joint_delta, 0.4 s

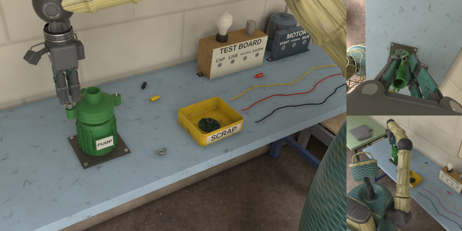R joints 136 -15 44 62 -21 -76 162, 767 280 987, 0 0 -100, 91 -42 0, 20. Torso joints 415. Camera 108 717 1519, 47 -63 -62, -78 -63 5

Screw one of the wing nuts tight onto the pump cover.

R457539593497388469066500 T499
